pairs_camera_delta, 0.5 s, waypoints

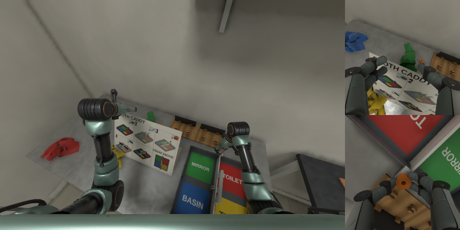R 304 219 709, 0 66 75, -91 31 -27, 20, tips 0 -18 145, 12 17 146, -12 19 146. L -238 -28 595, 0 -4 100, 100 0 0, 59, tips 0 39 146, 12 -38 147, -12 -38 147. Base. Head 0 49. Camera 1555, 0 -66 -75

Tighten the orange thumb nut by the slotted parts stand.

R: position x=-1 y=+1 z=-1 rotation rx=+0.1 ry=+35.0 rz=+40.6 grip=-15 thumb thumb_x=+0 thumb_y=+11 thumb_z=-4 index index_x=+0 index_y=-8 index_z=-3 middle middle_x=+0 middle_y=-9 middle_z=-3 | L: position x=+0 y=+0 z=+0 rotation rx=+0.0 ry=+0.0 rz=+0.0 grip=+1 thumb thumb_x=+0 thumb_y=+0 thumb_z=+0 index index_x=+0 index_y=+0 index_z=+0 middle middle_x=+0 middle_y=+0 middle_z=+0 | base forward=+0 left=+0 turn_left=+0.0
